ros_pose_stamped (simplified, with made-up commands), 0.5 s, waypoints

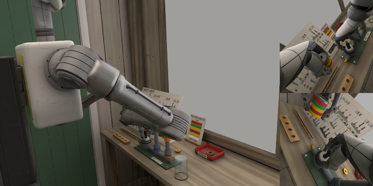R 519 116 75, 0 0 -100, 87 50 0, 35, tips 14 23 134, 26 75 135, 7 74 135, -12 46 61. L 518 250 160, 4 -2 -100, -87 49 -5, 34, tips 14 -24 134, 26 -75 135, 7 -75 135, -11 -47 60. Base. Camera -111 -901 585, 50 84 -21, 85 -53 -7
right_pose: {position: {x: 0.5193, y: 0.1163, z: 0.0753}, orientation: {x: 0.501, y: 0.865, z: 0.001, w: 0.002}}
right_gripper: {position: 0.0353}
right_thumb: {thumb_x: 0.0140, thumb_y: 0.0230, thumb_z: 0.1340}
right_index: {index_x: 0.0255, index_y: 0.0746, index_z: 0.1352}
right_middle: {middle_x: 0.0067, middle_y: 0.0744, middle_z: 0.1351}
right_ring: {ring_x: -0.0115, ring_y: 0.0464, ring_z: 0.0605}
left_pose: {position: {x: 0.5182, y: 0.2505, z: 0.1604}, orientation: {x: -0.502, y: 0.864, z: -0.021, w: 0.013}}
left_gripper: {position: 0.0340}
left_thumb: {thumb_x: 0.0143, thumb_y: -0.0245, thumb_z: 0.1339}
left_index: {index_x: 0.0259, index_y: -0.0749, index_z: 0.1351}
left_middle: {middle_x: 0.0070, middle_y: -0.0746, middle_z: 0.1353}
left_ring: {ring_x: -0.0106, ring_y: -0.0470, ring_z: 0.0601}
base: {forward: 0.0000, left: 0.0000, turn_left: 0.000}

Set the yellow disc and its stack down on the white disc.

right_pose: {position: {x: 0.5192, y: 0.1164, z: 0.0689}, orientation: {x: 0.502, y: 0.865, z: 0.002, w: 0.002}}
right_gripper: {position: 0.0206}
right_thumb: {thumb_x: 0.0110, thumb_y: 0.0318, thumb_z: 0.1322}
right_index: {index_x: 0.0251, index_y: 0.0715, index_z: 0.1352}
right_middle: {middle_x: 0.0068, middle_y: 0.0711, middle_z: 0.1341}
right_ring: {ring_x: -0.0110, ring_y: 0.0457, ring_z: 0.0608}
left_pose: {position: {x: 0.5184, y: 0.2507, z: 0.1607}, orientation: {x: -0.502, y: 0.864, z: -0.021, w: 0.013}}
left_gripper: {position: 0.0192}
left_thumb: {thumb_x: 0.0143, thumb_y: -0.0405, thumb_z: 0.1301}
left_index: {index_x: 0.0250, index_y: -0.0671, index_z: 0.1334}
left_middle: {middle_x: 0.0065, middle_y: -0.0676, middle_z: 0.1326}
left_ring: {ring_x: -0.0106, ring_y: -0.0464, ring_z: 0.0602}
base: {forward: -0.0001, left: 0.0001, turn_left: 0.001}
